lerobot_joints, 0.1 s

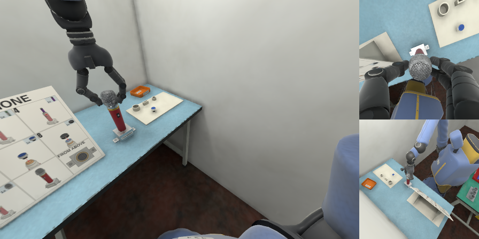R joints 159 -4 -131 108 -23 53 -75, 575 174 963, 0 0 -100, 25 -97 0, 46, tips 0 -34 176, 15 34 178, -15 34 178. Torso joints 370. Base. Camera 137 -17 1195, 75 -14 -65, -18 -98 0
{"j1.pos": 159.1, "j2.pos": -3.6, "j3.pos": -130.8, "j4.pos": 107.9, "j5.pos": -23.1, "j6.pos": 53.2, "j7.pos": -75.5, "grip.pos": 30, "thumb_x.pos": 0.0, "thumb_y.pos": -34.0, "thumb_z.pos": 176.3, "index_x.pos": 15.2, "index_y.pos": 34.5, "index_z.pos": 178.0, "middle_x.pos": -15.2, "middle_y.pos": 33.9, "middle_z.pos": 177.7, "t1.pos": 369.6, "forward.pos": 0.0, "left.pos": 0.0, "turn_left.pos": 0.0}

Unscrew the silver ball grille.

{"j1.pos": 162.3, "j2.pos": -6.3, "j3.pos": -134.8, "j4.pos": 108.3, "j5.pos": -15.3, "j6.pos": 53.6, "j7.pos": -98.5, "grip.pos": 20, "thumb_x.pos": 0.0, "thumb_y.pos": -9.1, "thumb_z.pos": 167.8, "index_x.pos": 15.2, "index_y.pos": 12.8, "index_z.pos": 172.1, "middle_x.pos": -15.2, "middle_y.pos": 13.1, "middle_z.pos": 171.9, "t1.pos": 370.0, "forward.pos": 0.1, "left.pos": 0.2, "turn_left.pos": 0.0}
